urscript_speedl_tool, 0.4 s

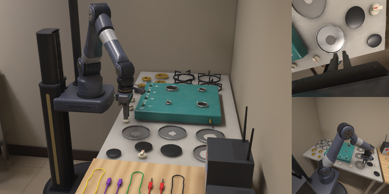R -93 695 1450, 0 100 0, -15 0 -99, 16. Base. Camera 1650, 0 38 92, 100 0 0

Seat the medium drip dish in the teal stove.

speedl(in_tool([0.078, 0.069, 0.137, 0.00, 0.00, 0.00]), a=5)
rq_move(218)
set_base([0.000, 0.000, 0.000])
